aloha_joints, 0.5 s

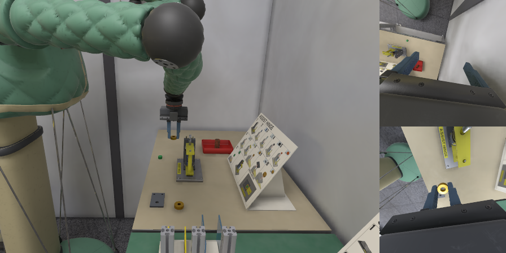R joints 89 31 -114 124 -105 71 5, 550 -21 220, -1 0 -100, 100 1 -1, 25. L joints 98 -7 63 137 64 102 46, 302 577 641, 0 0 -100, 0 100 0, 110. Torso joints 865. Base. Camera 586 -992 602, 3 94 -33, 100 -2 3
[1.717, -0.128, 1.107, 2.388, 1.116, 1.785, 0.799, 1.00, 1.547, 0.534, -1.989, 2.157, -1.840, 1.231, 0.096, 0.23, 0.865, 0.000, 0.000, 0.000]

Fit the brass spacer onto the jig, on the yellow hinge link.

[1.720, -0.126, 1.106, 2.389, 1.114, 1.785, 0.795, 1.00, 1.529, 0.357, -1.930, 1.934, -1.756, 1.238, 0.039, 0.00, 0.865, 0.000, 0.000, 0.000]
